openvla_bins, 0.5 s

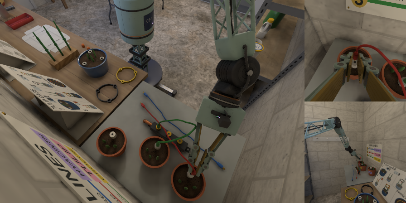R 152 226 509, -27 93 25, -90 -33 27, 13. Camera 734, -1 -52 -86

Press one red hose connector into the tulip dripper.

129 128 130 126 118 126 0
